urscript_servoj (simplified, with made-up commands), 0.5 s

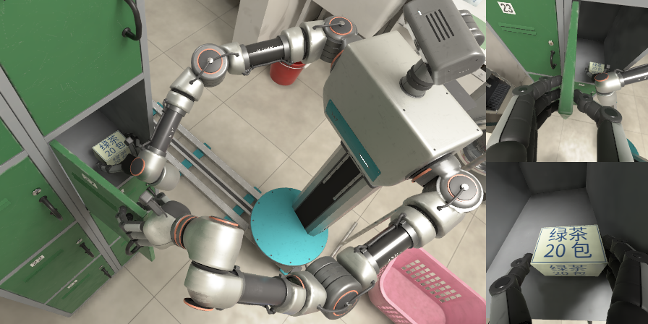R joints 82 15 -114 56 -139 89 32, 729 -331 44, 38 -78 -49, -91 -42 -4, 107, tips 0 -62 145, 23 62 147, 0 62 147, -23 61 147. L joints 75 10 -32 61 -114 80 -119, 753 5 379, 40 -66 -64, -87 -50 -4, 12, tips 0 15 144, 23 -14 146, 0 -14 146, -23 -14 146. Torso joints 825. Base. Camera 782 268 1108, -35 -34 -87, -88 45 18
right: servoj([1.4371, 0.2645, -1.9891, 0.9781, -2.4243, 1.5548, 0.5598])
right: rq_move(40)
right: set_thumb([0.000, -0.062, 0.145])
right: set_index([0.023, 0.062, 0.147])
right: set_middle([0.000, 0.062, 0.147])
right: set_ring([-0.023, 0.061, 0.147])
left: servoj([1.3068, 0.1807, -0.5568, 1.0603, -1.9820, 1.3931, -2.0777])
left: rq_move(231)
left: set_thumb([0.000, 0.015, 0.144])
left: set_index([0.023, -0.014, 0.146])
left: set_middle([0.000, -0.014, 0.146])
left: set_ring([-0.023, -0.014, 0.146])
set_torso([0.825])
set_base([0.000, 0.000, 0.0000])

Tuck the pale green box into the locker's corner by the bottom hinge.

right: servoj([1.4373, 0.2646, -1.9891, 0.9791, -2.4243, 1.5556, 0.5603])
right: rq_move(83)
right: set_thumb([0.000, -0.060, 0.145])
right: set_index([0.023, 0.055, 0.147])
right: set_middle([0.000, 0.055, 0.146])
right: set_ring([-0.023, 0.055, 0.147])
left: servoj([1.3067, 0.1816, -0.5563, 1.0617, -1.9813, 1.3940, -2.0772])
left: rq_move(255)
left: set_thumb([0.000, 0.005, 0.140])
left: set_index([0.023, -0.009, 0.145])
left: set_middle([0.000, -0.010, 0.145])
left: set_ring([-0.023, -0.009, 0.144])
set_base([0.000, 0.000, 0.0003])
